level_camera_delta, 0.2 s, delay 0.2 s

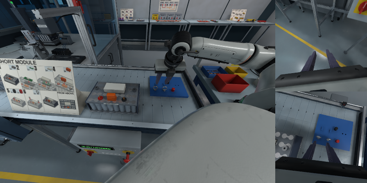R 144 347 430, -1 93 36, 100 1 1, 44. L -386 744 -160, -38 77 52, 81 0 59, 44. Base. Head -36 45. Camera 1329, 0 71 71, 100 0 0

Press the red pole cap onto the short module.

R591539533500498500500 L500500500 B500500500
